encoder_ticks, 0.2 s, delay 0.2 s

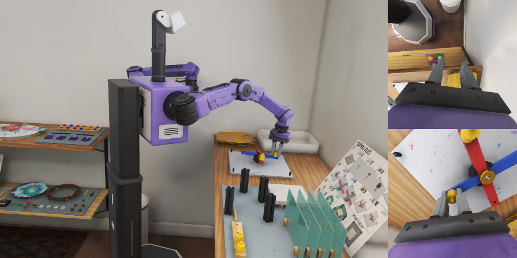R joints 108 -9 -1 49 29 -74 -12, 637 -158 72, -6 5 -100, -59 80 8, 22. L joints 152 84 40 125 -38 -119 34, 387 346 231, 0 0 -100, 71 70 0, 40. Torso joints 745. Base. Camera -494 -1383 666, 45 85 -29, 89 -45 5
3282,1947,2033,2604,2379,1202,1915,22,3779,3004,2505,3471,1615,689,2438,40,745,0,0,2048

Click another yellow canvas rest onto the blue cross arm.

3301,1940,2030,2638,2371,1234,1905,0,3778,2999,2506,3468,1615,692,2436,40,744,0,0,2048
